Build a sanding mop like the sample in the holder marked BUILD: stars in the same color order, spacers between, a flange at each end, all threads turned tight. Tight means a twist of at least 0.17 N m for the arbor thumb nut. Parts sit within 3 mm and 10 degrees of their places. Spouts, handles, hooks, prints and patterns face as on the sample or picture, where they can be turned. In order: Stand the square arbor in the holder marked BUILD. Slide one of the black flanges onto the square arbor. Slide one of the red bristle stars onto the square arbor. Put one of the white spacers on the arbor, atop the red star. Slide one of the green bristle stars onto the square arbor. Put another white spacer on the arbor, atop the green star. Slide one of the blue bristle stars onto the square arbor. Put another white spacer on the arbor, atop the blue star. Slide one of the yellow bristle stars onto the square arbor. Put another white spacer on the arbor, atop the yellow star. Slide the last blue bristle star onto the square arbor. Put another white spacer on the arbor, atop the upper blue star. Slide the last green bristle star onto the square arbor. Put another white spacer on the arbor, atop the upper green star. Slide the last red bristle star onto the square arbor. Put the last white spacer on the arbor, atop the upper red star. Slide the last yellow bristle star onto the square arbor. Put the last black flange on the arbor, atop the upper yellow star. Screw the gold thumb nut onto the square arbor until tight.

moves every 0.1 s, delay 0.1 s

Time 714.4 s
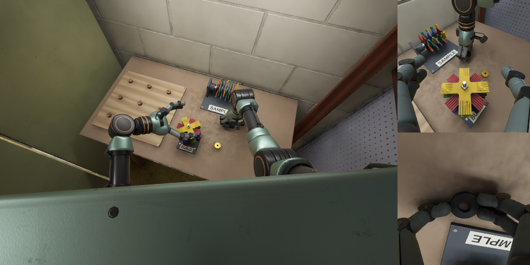C565 R541702355500600501400500502034t500474629i512525630m488525630e550616280 L487648334580547537538509408113t500566646i512436647m488435646e447624232 E496566

R500482500t500503499i500497499m500497499 L500499498
R501469504500499500500t500503499
R503459508500498500500
R505453512500497500500
R506450515500496500500
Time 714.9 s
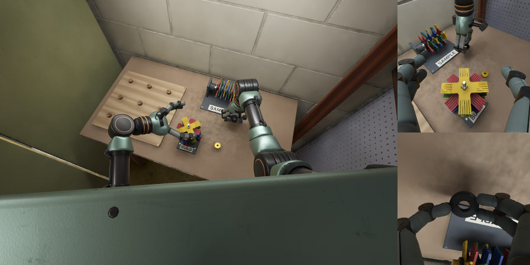C565 R542690357500600501400500501033t500474629i512524630m488524630e550616279 L487648334580547537538509408114t500566646i512436647m488435646e447624232 E496566

R506449516500496500500 L500499500
R506449516500496500500
R507450515499496500500
R506455514499497500500
R504465511500498500500
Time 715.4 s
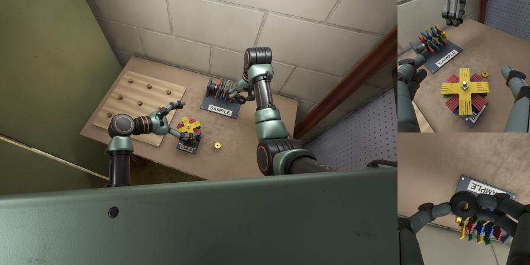C565 R545663366500600501400500494033t500474629i512524630m488524630e552613286 L487648334580546537538509408114t500566646i512436647m488435646e447624232 E496566

R502477507500498500500
R501489502
hold
hold
hold
B498503501
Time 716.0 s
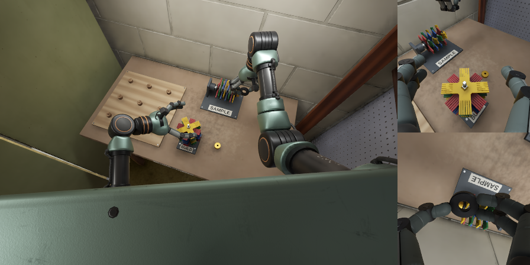C565 R546653369499600500400499491033t500474629i512524630m488524630e553610291 L487648334580547537538509408114t500566646i512436647m488435646e447624232 E496566

B493511505
B484522511
B476533516
B470542520
B466549523
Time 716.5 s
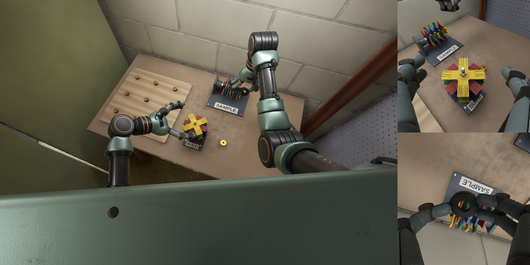C566 R545653368499600500400499491033t500474629i512524630m488524630e550610289 L486648332580547537538509408114t500566646i512436647m488435646e445623230 E496566

B464551524
B465549524
B468546522
B473539519
B479530515
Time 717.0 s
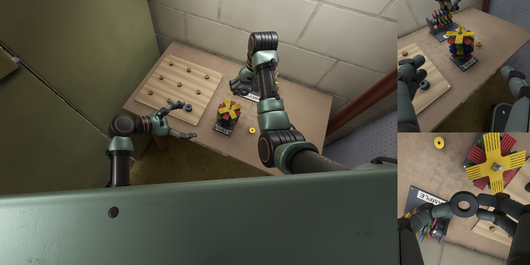C565 R547653369500600500400500491033t500474629i512524630m488524630e554610292 L488648334580546537538509408114t500566646i512436647m488435646e448624233 E496566

B487519510
B494508504
hold
hold
hold
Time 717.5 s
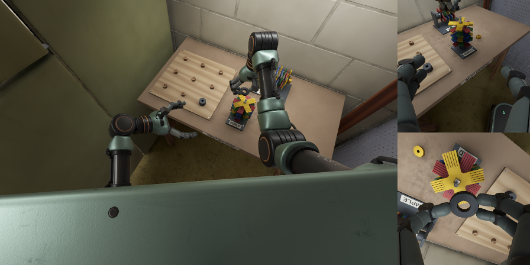C565 R547653370500600500400500491033t500474629i512524630m488524630e554609292 L488648334580546537538509408114t500566646i512436647m488435646e449624233 E496566

hold
L496499496500500500500
hold
L500499499
hold
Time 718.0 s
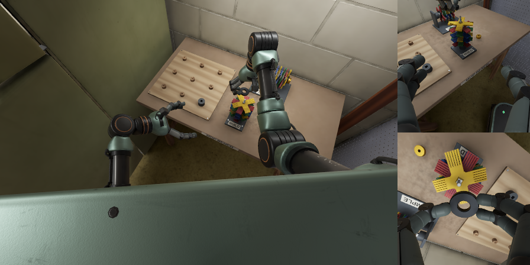C565 R546653369500600500400500491033t500474629i512524630m488524630e553610291 L487648334580547537538509408114t500566646i512436647m488435646e448624233 E496566

hold
R503502494500500499500
R504505489501500497500
R505511487501500496500
R504515488501500497500
